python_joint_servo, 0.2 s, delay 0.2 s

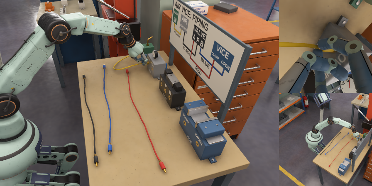R joints -24 33 69 -29 40 42, 672 236 56, 53 -2 -85, 85 -2 53, 21, tips 0 28 100, 9 -11 137, -10 -10 137. Torso joints 106. Base. Camera 342 -771 711, 22 73 -64, 96 -28 1
arm.servo_j([-0.427, 0.575, 1.211, -0.499, 0.696, 0.729])
arm.gripper.move(0.021)
arm.move_thumb(0.000, 0.028, 0.100)
arm.move_index(0.009, -0.011, 0.137)
arm.move_middle(-0.010, -0.010, 0.137)
torso.move(0.106)
base.move(0.000, 0.000, 0.000)

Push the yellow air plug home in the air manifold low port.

arm.servo_j([-0.441, 0.519, 1.328, -0.560, 0.639, 0.806])
arm.gripper.move(0.000)
arm.move_thumb(0.000, 0.028, 0.101)
arm.move_index(-0.004, -0.001, 0.134)
arm.move_middle(0.005, -0.002, 0.132)
